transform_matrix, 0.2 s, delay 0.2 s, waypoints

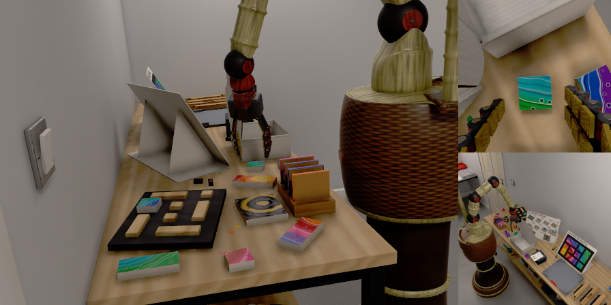R 460 -29 912, -8 -27 -96, -97 24 1, 74. Base. Camera 451 1271 1307, 6 -95 -29, -100 -4 -8
matrix: -0.233 -0.970 -0.075 0.460 -0.930 0.244 -0.274 -0.029 0.284 0.006 -0.959 0.912; gripper: 0.074
base: 0.000 0.000 0.000

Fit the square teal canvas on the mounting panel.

matrix: -0.233 -0.970 -0.075 0.458 -0.930 0.244 -0.274 -0.039 0.284 0.006 -0.959 0.875; gripper: 0.060
base: 0.000 0.001 0.000
